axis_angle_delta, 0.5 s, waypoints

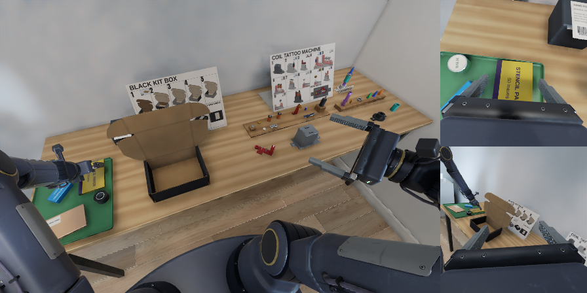R 230 -364 403, 84 53 -12, 53 -75 40, 110. L 641 346 55, 60 1 -80, 2 -100 0, 110. Base. Camera 43 -27 746, 58 -22 -78, -36 -93 0

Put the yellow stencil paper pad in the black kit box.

right position: 0.0 0.0 0.0; rotation: 0.10 -0.99 -0.04 0.1
left position: 0.9 -0.1 -3.3; rotation: -0.20 -0.93 0.30 0.1
base: 0.0 0.0 0.0
